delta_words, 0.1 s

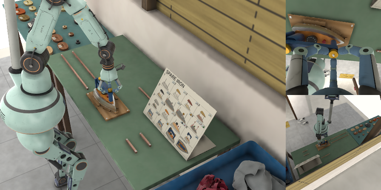R -176 1120 1413, 0 100 0, 14 0 -99, 28, tips 0 -22 132, 19 11 132, -19 12 133. Base. Camera 1246, 0 63 78, 100 0 0

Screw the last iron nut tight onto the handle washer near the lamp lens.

R right 0 tipaway 0 close 1t500502500i498499500m502498500 B500500500
